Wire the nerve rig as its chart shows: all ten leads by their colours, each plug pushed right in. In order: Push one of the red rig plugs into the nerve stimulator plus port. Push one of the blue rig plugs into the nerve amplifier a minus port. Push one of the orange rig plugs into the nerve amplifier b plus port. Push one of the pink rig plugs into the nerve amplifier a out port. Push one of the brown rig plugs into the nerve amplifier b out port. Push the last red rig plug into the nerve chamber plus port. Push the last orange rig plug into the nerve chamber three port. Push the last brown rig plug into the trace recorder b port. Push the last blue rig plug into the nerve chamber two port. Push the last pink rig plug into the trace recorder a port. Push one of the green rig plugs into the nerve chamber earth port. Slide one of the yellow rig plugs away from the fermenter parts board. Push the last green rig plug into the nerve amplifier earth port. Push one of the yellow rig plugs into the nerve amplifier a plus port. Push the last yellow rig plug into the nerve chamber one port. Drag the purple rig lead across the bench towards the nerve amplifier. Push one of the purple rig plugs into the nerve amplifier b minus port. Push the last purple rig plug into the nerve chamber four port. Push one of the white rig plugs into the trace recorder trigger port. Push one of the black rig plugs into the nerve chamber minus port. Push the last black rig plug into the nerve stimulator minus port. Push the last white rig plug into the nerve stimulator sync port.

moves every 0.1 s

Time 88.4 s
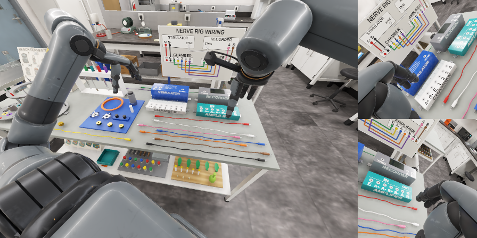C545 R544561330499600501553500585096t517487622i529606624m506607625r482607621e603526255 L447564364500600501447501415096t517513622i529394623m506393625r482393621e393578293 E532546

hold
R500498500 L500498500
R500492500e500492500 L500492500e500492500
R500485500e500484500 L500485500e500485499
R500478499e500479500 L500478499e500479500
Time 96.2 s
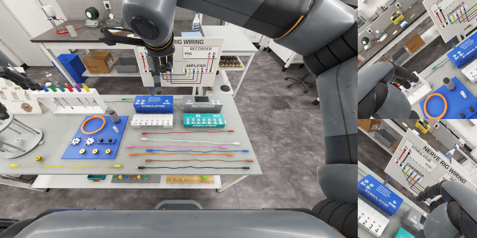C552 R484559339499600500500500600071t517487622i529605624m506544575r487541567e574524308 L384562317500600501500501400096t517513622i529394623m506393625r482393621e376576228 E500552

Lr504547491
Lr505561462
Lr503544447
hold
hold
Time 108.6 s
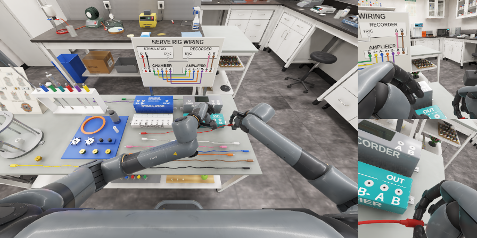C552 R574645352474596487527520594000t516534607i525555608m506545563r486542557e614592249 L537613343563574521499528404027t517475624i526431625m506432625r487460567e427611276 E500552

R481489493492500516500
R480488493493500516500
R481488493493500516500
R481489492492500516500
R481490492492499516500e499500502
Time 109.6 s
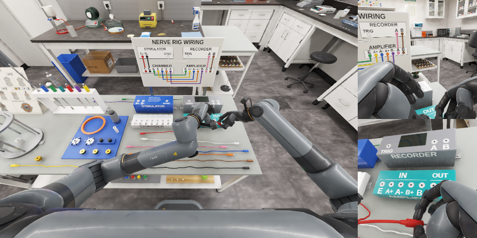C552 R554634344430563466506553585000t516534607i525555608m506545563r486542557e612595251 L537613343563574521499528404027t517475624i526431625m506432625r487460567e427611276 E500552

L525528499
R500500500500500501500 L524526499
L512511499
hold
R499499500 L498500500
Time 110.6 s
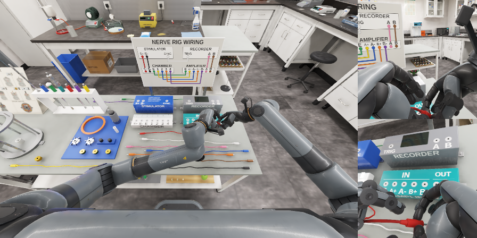C552 R552633343428560465504554584000t516534607i525555608m506545563r486542557e612595251 L546623343563574521499528404027t517475624i526431625m506432625r487460567e435614274 E500552

L509514500e507502500
L509511500
L506506500
Rt504510496i499491495
hold
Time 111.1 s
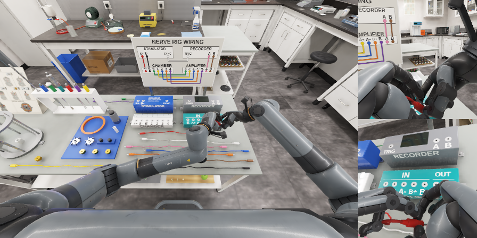C552 R552633343428560465504554584000t516534607i525555609m506545563r486542557e612595251 L549627343563574521499528404027t517475624i526431625m506432625r487460567e437615274 E500552

hold
hold
Lt500496500i500503500m500504500
Lt500494500i500505500m500505500
Li500505500m500505500
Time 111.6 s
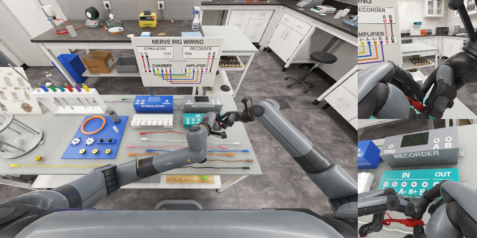C552 R552633343428560465504554584000t516535607i525555609m506545563r486542557e612595251 L549627343563574521499528404023t517473624i525433625m506434625r487460567e437615274 E500552

Lt501500500i500505500m500505500
Lt500501500i500505500m500505500
Li499505500m500506500
Li499506500m500500499
Li499506500m500499499
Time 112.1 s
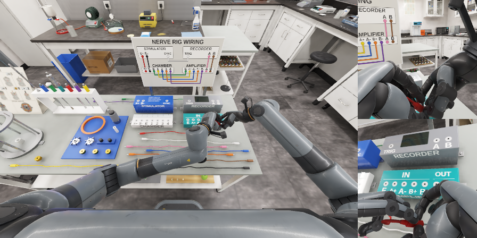C552 R552633343428560465504554584000t516535607i525555609m506545563r486542557e612595251 L549627343563574521499528404015t516473624i525442625m506440625r487460567e437615274 E500552

Li499506500
Li499507500
L500500500i499508499
Lt501494499i500505498m500502499
Lt502484496i499508496m500506498r500500498
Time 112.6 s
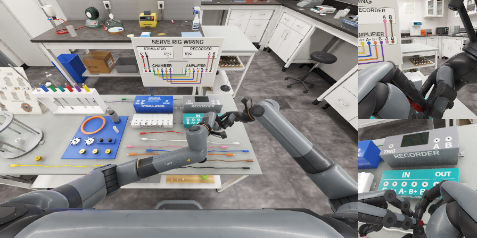C552 R552633343428560465504554584000t516535607i525555609m506545563r486542557e612595251 L549627343563574521499528404011t516472624i524449625m506439624r487460567e437615274 E500552

Lt503474492i499512495m500512496r500500497
Lt504469488i499513494m500514494r500500497
Li499511495m500513494r500500497
Lt505475489m500514494r500500497
Lt505482494i500505498m500511496r500500497
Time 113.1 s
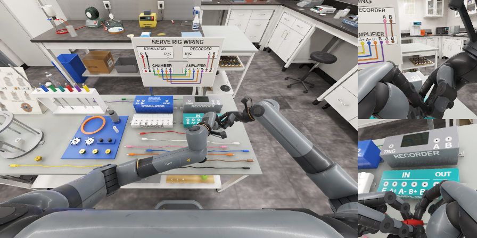C552 R552633343428560465504554584000t516535607i525555609m506545563r486542557e612595251 L549627343563574521499528404000t514462622i523458622m506442624r487460562e437615274 E500552

Lr500500497
Rt505509496i499490493
Lt505479492i499507496m500513494r500499498
Lt506476490i499509495m500515493r500499498
Lt506473488i499511494m500516492
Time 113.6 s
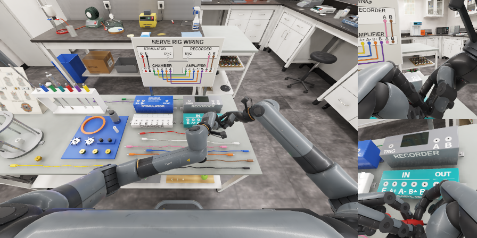C552 R552633343428560465504554584000t516535607i525555609m506545563r486542557e612595251 L549627343563574521499528404000t514462622i523457622m506441625r487459558e437615274 E500552

Rt503505498i500494496 Lr500499499
Rt500501500i500499500
Rt500499500i500501500 Lm500517492r500499499
Rt500498500i500501500 Li499511495
R500500500t501498500i500502500
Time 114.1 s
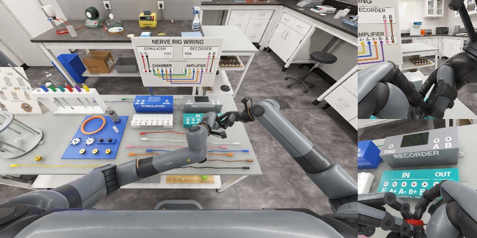C552 R552633343428560465504554584001t515534607i525557609m506545563r486542557e612595251 L549627343563574521499528404000t513462622i523456622m506441625r486458556e437615274 E500552

Rt501497500i500502500
Rt502493501i501507500m500499503r500499503 Lt507475489i499510495m500516492
Rt502492501m500500506r500499505 Lt506481493i500506497m500513494r500499500
Rt502493501m500501507r500499505 Lt506478491i499507496m500514493
Rt502494501m500500506r500499506 Lt507475490i499509496m500516493
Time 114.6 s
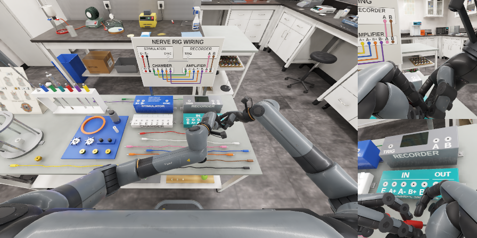C552 R553633343428560465504554584010t516528607i525564609m506545569r487541561e612595251 L549627343563574521499528404000t513462622i523457622m506441625r486457556e437615274 E500552

Rt502495501m500499505r500499505 Lt507473488i499510495m500517491
Rt502496501m500499504
R502496501t503497500
R509491504t503498501r500500501
R515486508
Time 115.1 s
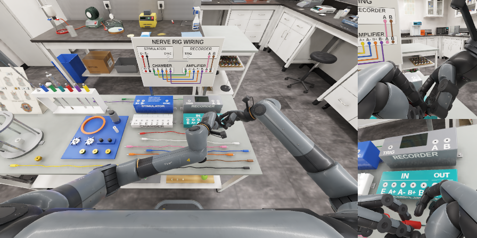C552 R554631344428560465504554584014t518524608i526564609m506544574r487540566e613594251 L549627343563574521499528404000t513462622i523457622m506441625r486457556e437614274 E500552

R518484509 Lt507475489
R516487508t499503500 Lt506481493i499507497m500514494
R509493504t498505499
hold
Lm500514493
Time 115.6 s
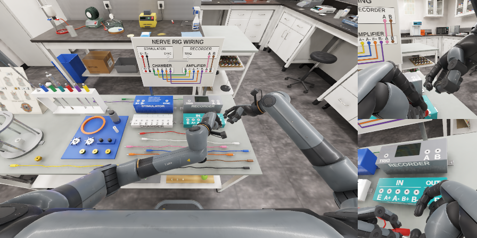C552 R560626347428560465504554584010t518528608i526564609m506544575r487540567e614592253 L549627343563574521499528404000t514462623i523456622m506441626r486457556e437615274 E500552

Lt505479492
R502501499500500498500 Li499508496
R506502497502500495500 Lt506478491m500515492
R511503494504501492500 L496500502
R516504490506501488500 L487499506500499502500
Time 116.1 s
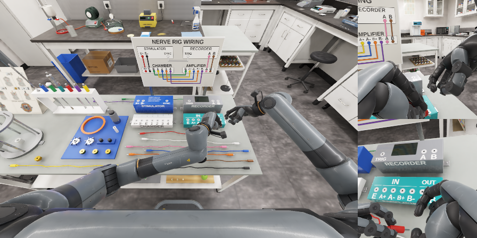C552 R562627346431564466507552585009t517528607i526564609m506544575r487540567e615590251 L549627343563574521499528404000t514462623i523457622m506442626r486457556e437614274 E500552

R519505488506502485500 L476497512499498505500t506477491
R520505488507502484500 L464496519499497507500e477491509
R520506488507501484500 L455496523499496508500t506476490i499509496m500516492e473488510
R519506489507501484500 L452496525499495508500e472487509
R520506488507501483500 L453495525498496508500t506475489i499510495
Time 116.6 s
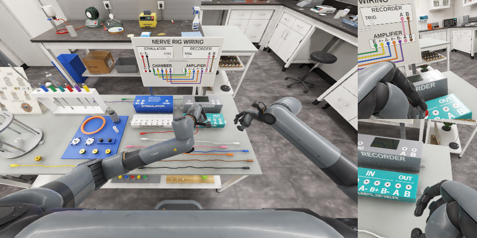C552 R574630341451584478522537590009t517528607i526564609m506544575r487540567e620585240 L532626352554581523501527404000t514462623i523456622m506442626r486457556e425610278 E500552

R520506488507502483500 L454496524498496509500
R520506488507502484500 L454496524499496509500
R520507488506501484500 L454496525499496509500e477483506
R520507488506501484500 L453496525498495509500e478481507
R519507488507502484500 L453496525498495509500e479482506
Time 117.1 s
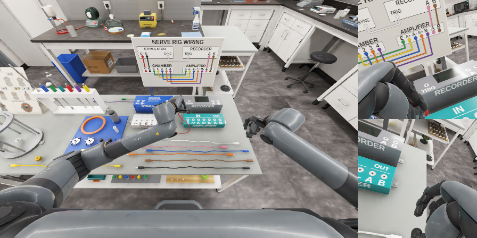C552 R587635334482598492534514593009t517528607i526564609m506544575r487540567e622581230 L503624367537590524505524403000t513462623i523457622m506442626r486457556e412601281 E500552

R518507489507502485500 L453496525499496509500e481483504
R514506491505501488500 L454496524499496509500e483483504
R509504494503500492500 L454496525499496508500e484483504
L454497525498496508500e486483504
L453496525498495509500t507475489m500517491e488483504
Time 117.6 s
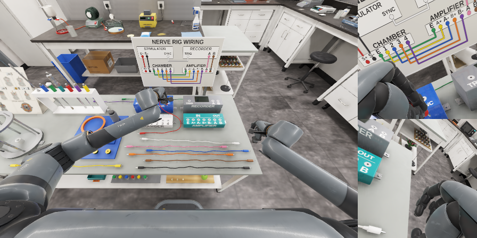C552 R594637331500600500537500593009t517528607i526564609m506544575r487540567e621580224 L477622380521595524509523403000t513462623i523457622m506442626r486457556e403592283 E500552

L453496525499495509500e490484505
L454496525499496509500t507474489i499510495m500518491e491485505
L454495524499496508500e492485505
L454496524499496508500t507473488e494485505
L453497525499496509500m500518490
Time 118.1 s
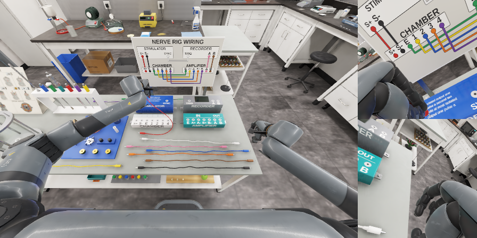C552 R594637331500600500537500593009t517528607i526564609m506544575r487540567e621580224 L454620392506597523513522403000t514462623i523457622m506442626r486457556e399584286 E500552

L456501524499496509500
L462513520499496507500
L472523515499497505500
L485528507
L496523501
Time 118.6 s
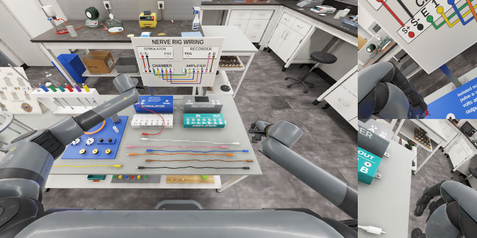C552 R594637331500600500537500593009t517528607i526564609m506544575r487540567e621580224 L434627403492598520516521404000t514462623i523457622m506442626r486457556e401583288 E500552

L501513499
hold
hold
hold
L499500499
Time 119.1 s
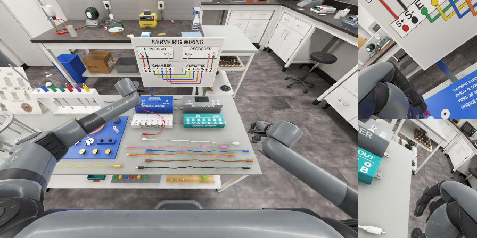C552 R594637331500600500537500593009t517528607i526564609m506544575r487540567e621580224 L434631402492598520516522404000t514462623i523457622m506442626r486457556e401584288 E500552

L498501498
L497502497
L496503497
L497504498
L498505500
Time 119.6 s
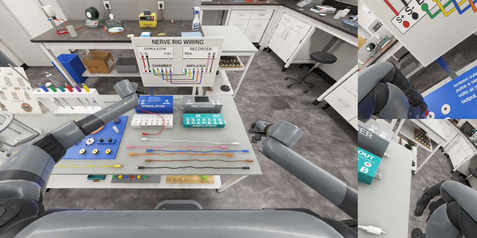C552 R594637331500600500537500593009t517528607i526564609m506544575r487540567e621580224 L432632401492598521516522404000t514462623i523457622m506442626r486457556e400585287 E500552

L499505501
R501500500 L499505501
L500505500
L500506499m500517491
L500506499
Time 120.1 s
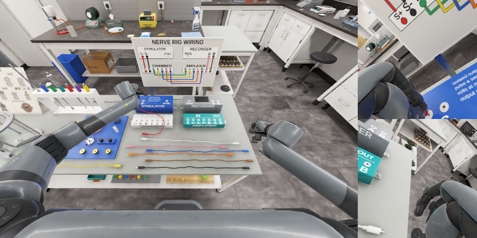C552 R594637331500600500537500593009t517528607i526564609m506544575r487540567e621580224 L432634402492597521516522404000t513462623i523457622m506442626r486457556e401586287 E500552

L500505500500500500500
hold
hold
L501507499e499499500
L500510498
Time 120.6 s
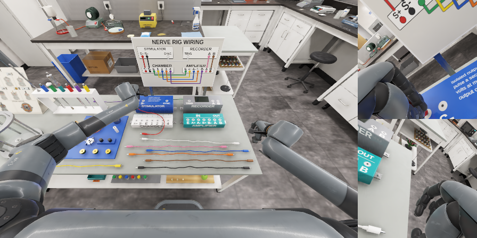C552 R594637331500600500537500593009t517528607i526564609m506544575r487540567e621580224 L432635402492597521516523404000t513461622i523457622m506441625r486457556e401586287 E500552

L499512498
L499515497
L500518497
L500520497
L501518497
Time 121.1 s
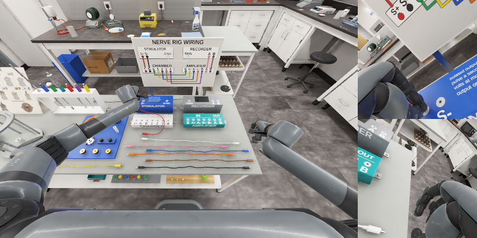C552 R594637331500600500537500593009t517528607i526564609m506544575r487540567e621580225 L432637401491597523516524404000t512459622i523457622m506441625r486457556e401587286 E500552

L500519497
L501519498t508476489i499510495
L502517500
Lt508481491m500511495
hold
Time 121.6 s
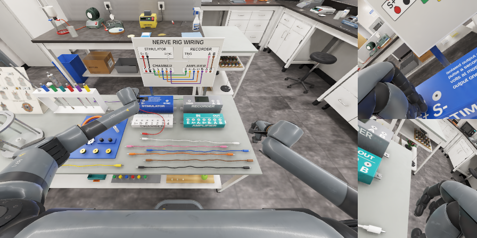C552 R594637331500600500537500593009t517528607i526564609m506544575r487540567e621580225 L431640401491597522517523404000t512454620i523458622m506447623r486457556e402588286 E500552

R500501502 L503509502m500512494
hold
L503507502m500512493
L501497503
L500485504
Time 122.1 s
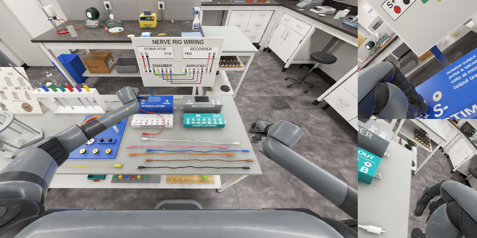C552 R594637331500600500537500593009t517528607i526564609m506544575r487540567e621580224 L431640400491598520517522404000t513455620i523458622m506447624r486457556e401588286 E500552

L500477505
L501477504t507480490
L501485503
hold
Lt507480491
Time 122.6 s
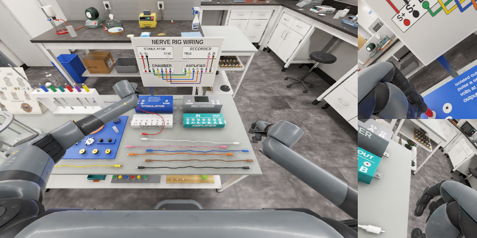C552 R594637331500600500537500593009t517528607i526564609m506544575r487540567e621580224 L431632402492597521516522404000t512455620i523458622m506447624r486457556e400585287 E500552

R499501501
L499499500
Lt508479490
hold
hold
L500499501496499502500t507485493i500504498m500508495r500501501
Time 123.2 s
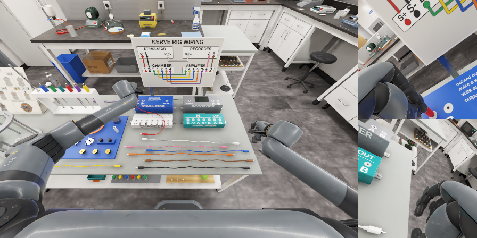C552 R594637331500600500537500593009t517528607i526564609m506544575r487540567e621580224 L431632402492597521516522404000t512455621i523458622m506447624r486457556e400585286 E500552

L501498502492498504500t505501499i501490502m500497498r500502505
L501498502492499504500t503516502i502480503m500487500r500502506
L501497501t502520503i502476503m500486501r500503507
L500496500t504518504i502480503r500501506
L499496499i501489501
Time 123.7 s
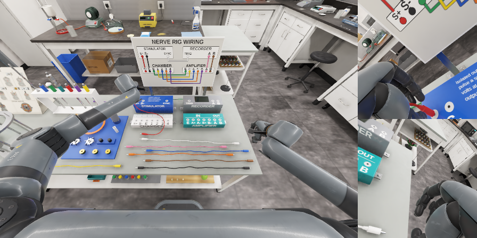C552 R594637331500600500537500593009t517528607i526564609m506544575r487540567e621580224 L431631402487598512517514402017t515470623i525438625m506434624r487460564e402582290 E500552

L499496500
L500497500i500498500
L501498500
hold
hold
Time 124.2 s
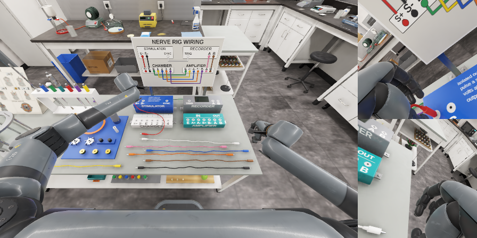C552 R594637331500600500537500593009t517528607i526564609m506544575r487540567e621580224 L431630402487599512517514402026t516475624i525431625m506432624r487460566e402582290 E500552

L500510500
L500519500
L500516500
hold
hold
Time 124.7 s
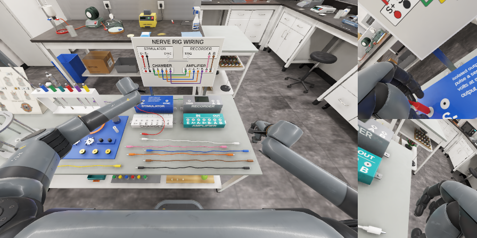C552 R594637331500600500537500593009t517528607i526564609m506544575r487540567e621580224 L431635402487599511517514402026t516475624i525431625m506432624r487460566e403584290 E500552

L500500499
Lt501496500i500504500m500503500
Lt501494500i499506500m500505500
Li499506500m500505500
Lt500495500i499506500m500505500
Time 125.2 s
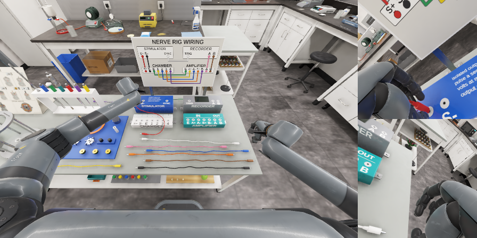C552 R594637331500600500537500593009t517528607i526564609m506544575r487540567e621580224 L431635402487599512517514402017t517470624i525437625m506436625r487460566e403584290 E500552

Lt500496500i499506500m500505500
Lt500496500i499507500m500505500
Lt500495500i499507499m500505500
Lt500495500i500502499m500505500
Lt499500500m500505500
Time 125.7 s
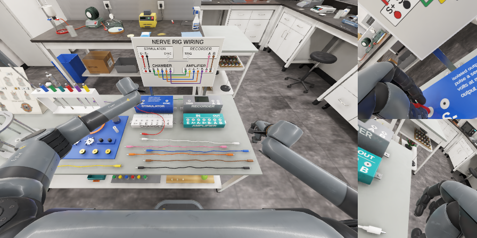C552 R594637331500600500537500593009t517528607i526564609m506544575r487540567e621580224 L431635402487598512517514402005t517465624i524444625m506443625r487460566e403584290 E500552

Lt501490496i499508497m500504497r500500499
Lt502481492i499513496m500508495r500500497
Lt502479492i499513496m500509495
Lr500500497
Lr500500497
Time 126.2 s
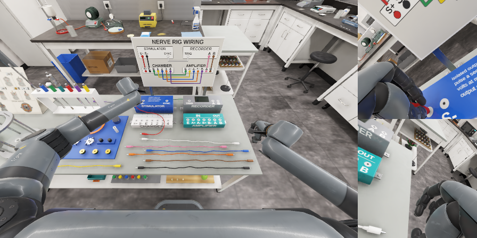C552 R594637331500600500537500593009t517528607i526564609m506544575r487540567e621580224 L431635402487599512517514402001t517463623i524446625m506444624r487460563e403584290 E500552

Lr500500497
Lm500509495r500500497
hold
Lr500499497
L499504499
L499508498
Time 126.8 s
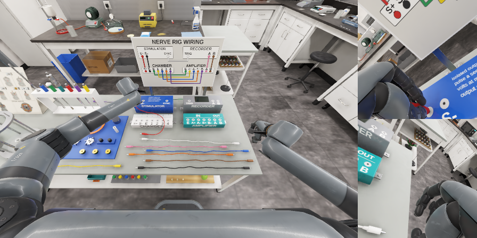C552 R594637331500600500537500593009t517528607i526564609m506544575r487540567e621580224 L431635402487598512517514402001t517462623i524446625m506444624r487459558e403584290 E500552

L499511497t503480492i499512495r500499499
L499515497t504477490i499513494m500511494
L498518496t504475489i499515494m500512494r500499499
L498520496t504474488i499515493m500513493
L498522496m500513494
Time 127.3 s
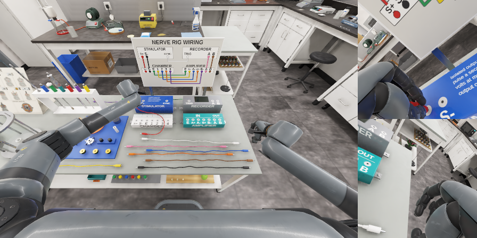C552 R594637331500600500537500593009t517528607i526564609m506544575r487540567e621580225 L431636402487598514517516403000t516461622i524445625m506443624r486457557e403585290 E500552

L497524497
L497525497
L497525498
hold
hold
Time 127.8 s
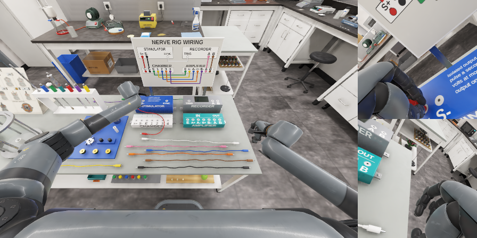C552 R594637331500600500537500593009t517528607i526564609m506544575r487540567e621580225 L431638402487598514517516403000t516458621i524446624m506442625r486457556e404586290 E500552

hold
L497512498t502488496i499508498m500508497
L497506498t500501500i500501500m500501500
R499501502 L496506498i500500499m500500499
L497504498t500502499i500499499m500499499
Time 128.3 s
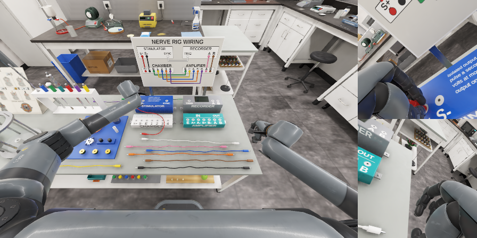C552 R594638331500600500537500593009t517528607i526564609m506544575r487540567e621580224 L431638401487598513517515402002t516460622i524445624m506439625r486457556e403586289 E500552

R499501499 L497494498t500502500i500498500m500499500e495493500
R499502498 L499482498500500500500t500502500i500498500m500499500
R499505498 L508468495502501498500t500510502i501490500m500494499r500501504
R500507497 L519462488502502496500t501511502i501487499m500492499r500502506
R501508496 L532472480502503494500t501510502i501490500m500495500r500502507
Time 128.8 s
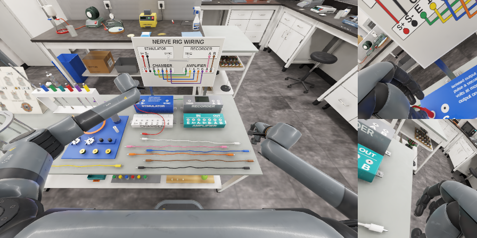C552 R594640330500600500537500593009t517528607i526564609m506544575r487540567e621581223 L437625398491598515515516403022t516470623i525432624m506431625r487459561e400582288 E500552

R502509496 L542486474502504493500t501506501i500497500m500499500r500501505
R502509497 L545494472502504492500r500500504e497508491
R501508497 L545496471501504491500t500502500e498508492
R500508497 L544496471501504491500e501510493
R500508497 L544496470501504491500r500500501e503512493
